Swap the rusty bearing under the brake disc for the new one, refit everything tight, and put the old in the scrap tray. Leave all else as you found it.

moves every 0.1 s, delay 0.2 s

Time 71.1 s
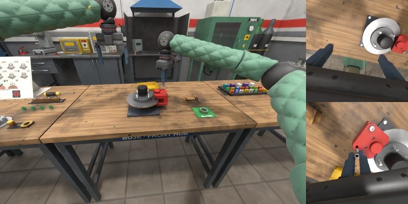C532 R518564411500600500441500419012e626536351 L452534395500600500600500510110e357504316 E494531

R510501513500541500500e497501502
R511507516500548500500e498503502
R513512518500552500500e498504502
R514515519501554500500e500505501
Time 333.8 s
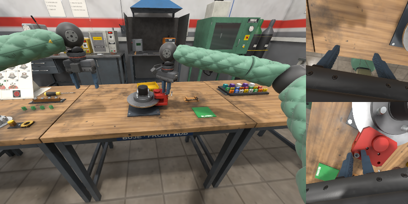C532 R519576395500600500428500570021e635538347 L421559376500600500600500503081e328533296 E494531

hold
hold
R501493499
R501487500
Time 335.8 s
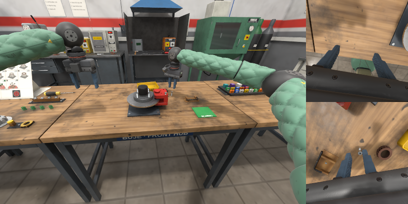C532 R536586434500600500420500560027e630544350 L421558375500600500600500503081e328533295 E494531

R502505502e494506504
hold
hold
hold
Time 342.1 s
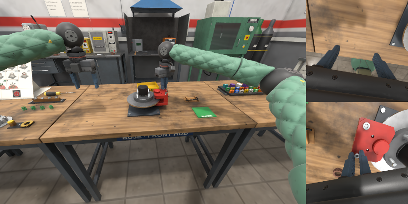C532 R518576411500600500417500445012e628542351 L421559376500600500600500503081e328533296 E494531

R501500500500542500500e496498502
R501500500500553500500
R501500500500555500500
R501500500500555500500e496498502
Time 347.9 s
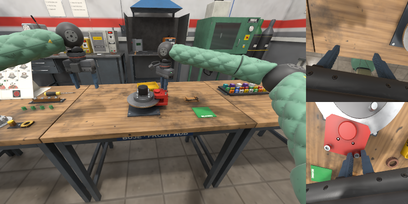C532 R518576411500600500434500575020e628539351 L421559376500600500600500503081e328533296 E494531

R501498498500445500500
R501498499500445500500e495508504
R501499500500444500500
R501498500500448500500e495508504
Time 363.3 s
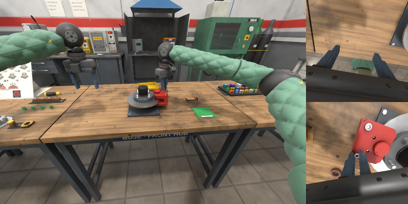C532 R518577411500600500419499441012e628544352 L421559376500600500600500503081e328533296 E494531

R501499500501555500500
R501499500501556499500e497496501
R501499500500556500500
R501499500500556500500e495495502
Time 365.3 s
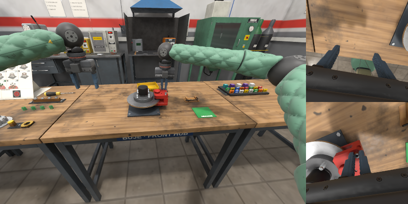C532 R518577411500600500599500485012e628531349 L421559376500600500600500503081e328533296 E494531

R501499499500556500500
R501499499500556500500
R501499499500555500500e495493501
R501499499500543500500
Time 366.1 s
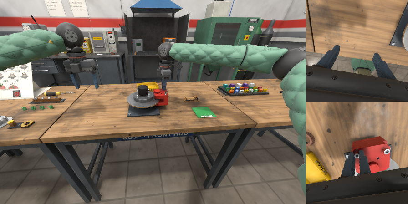C532 R518577411500600500511500401012e628524347 L421559376500600500600500503081e328533296 E494531

R501499500500500500510
R501499500500500500508
hold
R501499499
R501498498500488500500
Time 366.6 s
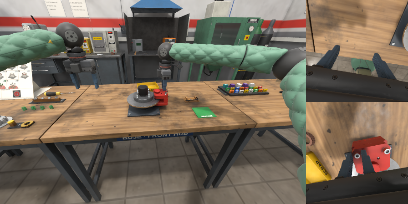C532 R518577411500600500511500401021e628524347 L421559376500600500600500503081e328533296 E494531

R501498498500466500500
R501499499500450500500e495511506
R501499499500446500500
R501498499500446500500e496510505
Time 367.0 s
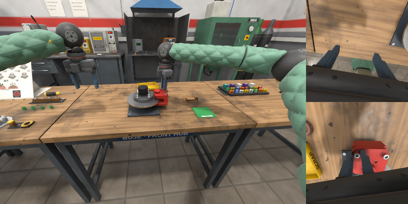C532 R518577411500600500542500409020e628525348 L421559376500600500600500503081e328533296 E494531

R501499499500445500500
R501499499500444500500
R501499499500445500500e495512506
R501498499500445500500
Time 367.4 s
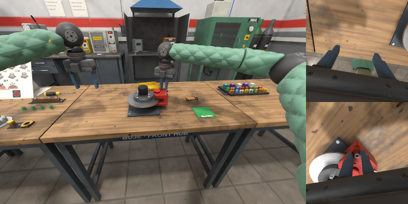C532 R518577411500600500594500467020e628529348 L421559376500600500600500503081e328533296 E494531

R501498499500445500500e495509505
R501500499500445500500
R501499499500445500500e497510504
R501499499500444500500
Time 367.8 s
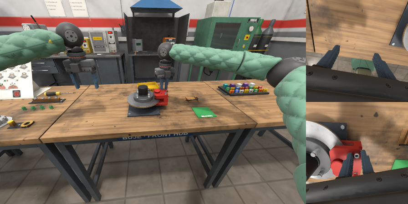C532 R518577411500600500589500545020e628532349 L421559376500600500600500503081e328533296 E494531

R501498499500444500500e496508504
R501499499500445500500
R500498499500445500500
R500499499500445500500e495511505
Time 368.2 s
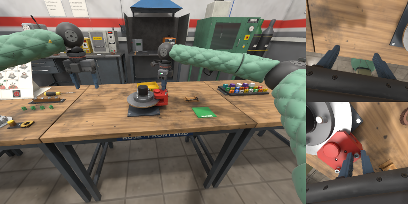C532 R518577411500600500529500596020e628535350 L421559376500600500600500503081e328533296 E494531

R501499499500445500500
R501498499500445500500e497507503
R501499499500444500500
R501499499500444500500e497508503
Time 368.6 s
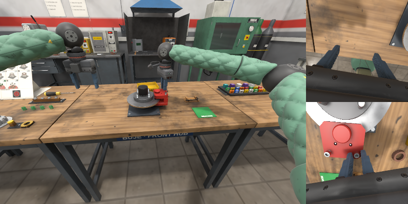C532 R518577411500600500452500588020e628539351 L421559376500600500600500503081e328533296 E494531

R501499499500445500500
R501498499500445500500e495508504
R501499499500445500500
R501499499500445501500e497509503
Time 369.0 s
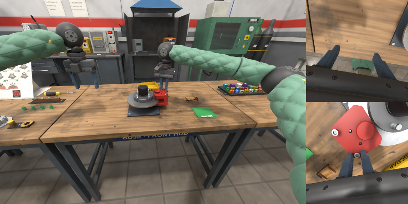C532 R518577411500600500403500525020e628541351 L421559376500600500600500503081e328533296 E494531

R501499499500444501500
R501498499500456500500
R501499499500477500500e495502503
hold
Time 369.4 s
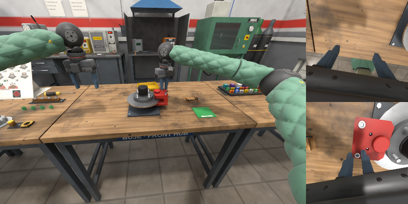C532 R518577411500600500414500449020e628543351 L421559376500600500600500503081e328533296 E494531

hold
R501499499501501500480
hold
R501498499500500500500
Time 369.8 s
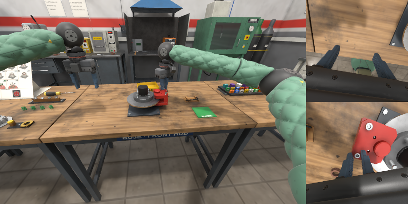C532 R518577411500600500420500440020e628543351 L421558376500600500600500503081e328533296 E494531

hold
hold
hold
R501498499500513500500
R501498499500535500500
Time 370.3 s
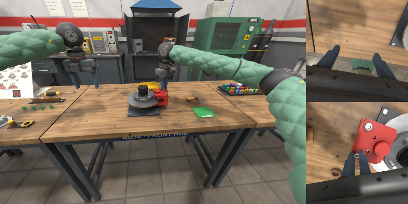C532 R518577411500600500420500440012e628543351 L421559376500600500600500503081e328533296 E494531

R501498499500550500500e496498502
R501498499500556500500
R501498499500557500500
R501498499500558500500e497496501
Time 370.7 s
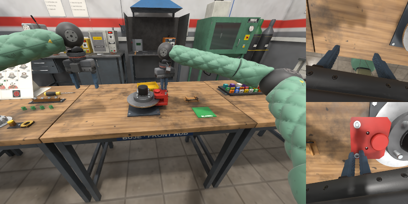C532 R518577411500600500402500478012e628542351 L421559376500600500600500503081e328533295 E494531

R501498499500557500500
R501498499500558500500
R501498499500557500500e496497502
R501498499500557500500
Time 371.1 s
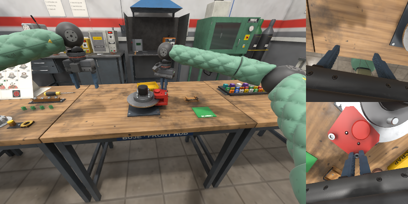C532 R518577411500600500418500557012e628540351 L421558376500600500600500503081e328533296 E494531

R501498499500558500500e497495501
R501498499500556500500
R501498500500556500500e495496502
R501498500500556500500
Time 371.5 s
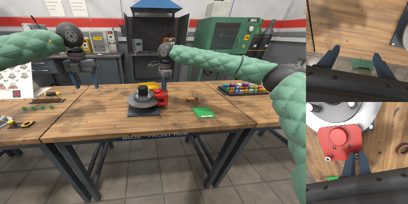C532 R518577411500600500488500599012e628538350 L421559376500600500600500503081e328533296 E494531

R501498500500557500500e496494501
R501498500500557500500
R501498500500557500500e496494501
R501498500500558500500
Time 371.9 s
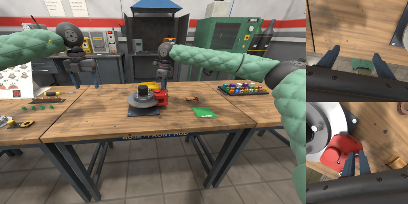C532 R518577411500600500564500577012e628535350 L421559376500600500600500503081e328533296 E494531

R501498500500558500500e496494501
R501498500500557500500
R501498500501557500500e495492501
R501498500501558500500
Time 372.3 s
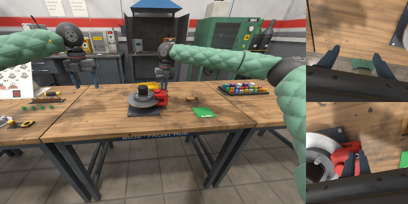C532 R518577411500600499600500505012e628531349 L421559376500600500600500503081e328533296 E494531

R501498500500558500500
R501498499500557500500e495493501
R501498499500558500500
R500498499500557500500e496492500
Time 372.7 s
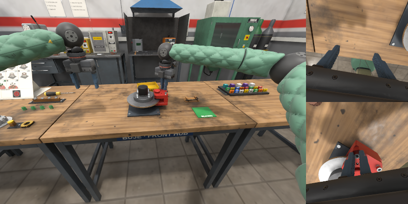C532 R518577411500600500571500430012e628528348 L421559376500600500600500503081e328533296 E494531

R500499499500544500500
R500498500501523500500
R501498500
hold
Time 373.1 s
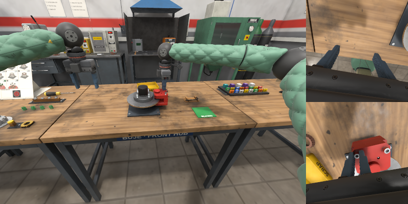C532 R518577411500600500503500400012e628524347 L421559376500600500600500503081e328533296 E494531

hold
R501498500500500501510
R501498500500500501508
hold
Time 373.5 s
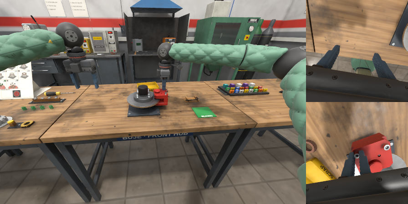C532 R518577411500600500496500400012e628523347 L421559376500600500600500503081e328533296 E494531

R501499499
hold
hold
hold
hold
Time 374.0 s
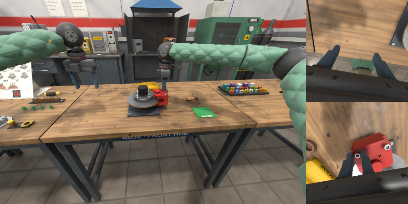C532 R518577411500600500496500400020e628524347 L421559376500600500600500503081e328533296 E494531

R501493499
R501486499
R501480498
R501479498500498500500
R501484498500488500500
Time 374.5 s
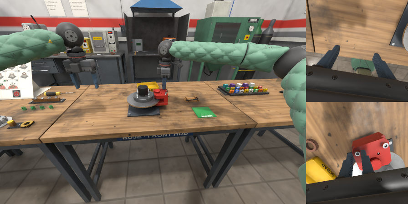C532 R518574411500600500496500400020e628523347 L421559376500600500600500503081e328533295 E494531

R501491498500477500500e496502503
R502496497500467500500e496505504
R502496495500458500500e496508505
R502496494500452500500e498511505
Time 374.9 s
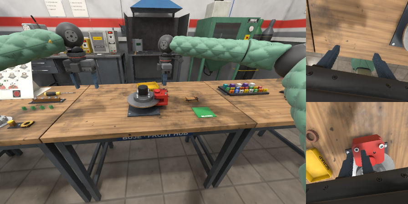C532 R518569410500600500519500402020e628521347 L421559376500600500600500503081e328533296 E494531

R501496494500448500500e498512505
R501497493500447500500e498512505
R501497493500448500500e499512504
R502497494500448500500e499512504
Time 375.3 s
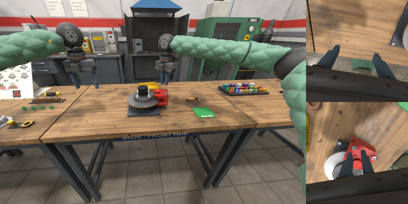C532 R518568408500600500578500438020e628524347 L421559376500600500600500503081e328533296 E494531

R501498494500447500500e499512504
R501498493500447500500e498510504
R501498493500448500500
R502498493500448500500
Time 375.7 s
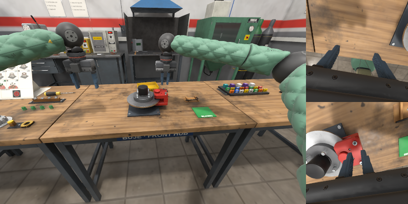C532 R518567406500600500600500509020e629527347 L421559376500600500600500503081e328533296 E494531

R502499493500448500500e499513504
R502498493500447500500e499510503
R501499493500448500500e499510503
R501499493500448500500e498512504
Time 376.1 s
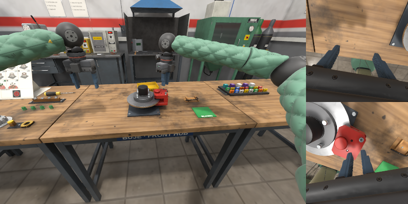C532 R519567403500600500565500576020e630531348 L421559376500600500600500503081e328533296 E494531

R501499493500448500500e498512504
R502499493500448500500e499510503
R502500493500448500500e498509503
R502499493500447500500e498510503
